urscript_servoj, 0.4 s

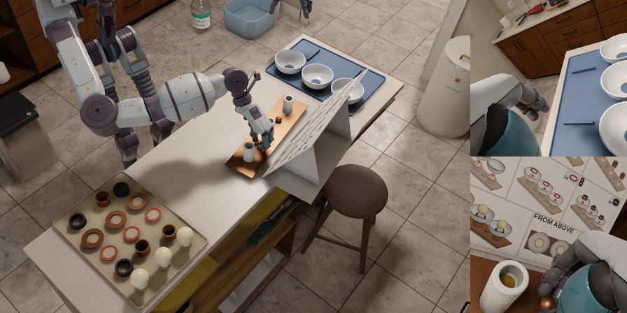R joints 86 12 -76 90 31 -86 72, 758 156 42, -2 2 -100, 100 0 -2, 15, tips 21 40 153, 34 76 154, 9 76 154. L joints 116 119 -93 137 56 -76 67, 381 612 194, 0 0 -100, -70 -71 0, 119, tips 22 14 152, 34 -130 153, 9 -130 155. Torso joints 490. Camera 1557 -551 1267, -50 38 -78, 60 80 0
servoj([1.5056, 0.2161, -1.3223, 1.5793, 0.5419, -1.4996, 1.2585]) # right
rq_move(222) # right
set_thumb([0.021, 0.040, 0.153]) # right
set_index([0.034, 0.076, 0.154]) # right
set_middle([0.009, 0.076, 0.154]) # right
servoj([2.0314, 2.0841, -1.6237, 2.3938, 0.9724, -1.3257, 1.1641]) # left
rq_move(0) # left
set_thumb([0.022, 0.014, 0.152]) # left
set_index([0.034, -0.130, 0.153]) # left
set_middle([0.009, -0.130, 0.155]) # left
set_torso([0.490])

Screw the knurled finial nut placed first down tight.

servoj([1.5146, 0.2324, -1.3308, 1.5916, 0.5540, -1.4527, 1.1952]) # right
rq_move(215) # right
set_thumb([0.021, 0.039, 0.153]) # right
set_index([0.034, 0.079, 0.154]) # right
set_middle([0.009, 0.078, 0.153]) # right
servoj([2.0334, 2.0840, -1.6186, 2.3980, 0.9746, -1.3305, 1.1658]) # left
set_index([0.033, -0.130, 0.153]) # left
set_torso([0.489])
